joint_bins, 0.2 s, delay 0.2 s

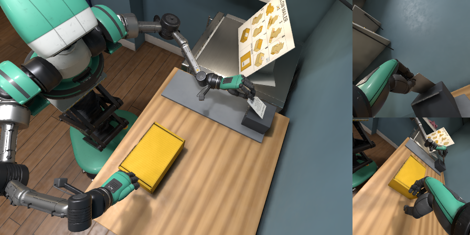R joints 89 48 -51 77 106 -100 -61, 556 -235 992, 4 -3 -100, -5 100 -4, 39, tips 15 20 124, 21 74 125, 4 74 125, -13 75 122, -28 77 109. L joints 75 63 -72 95 -36 -48 111, 729 366 996, 89 21 -41, -39 -10 -91, 0, tips 15 -44 123, 20 -53 126, 3 -53 125, -12 -46 119, -27 -48 109. Torso joints 174. Base. Camera 742 -258 1724, -24 42 -87, 80 59 6

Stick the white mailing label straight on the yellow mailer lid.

129 128 128 128 128 128 128 103 128 128 128 128 128 128 128 128 128 128 128 128 128 128 128 135 130 130 145 145 118 110 0 128 128 128 128 128 128 128 128 128 128 128 128 128 128 128 127 128 128 128
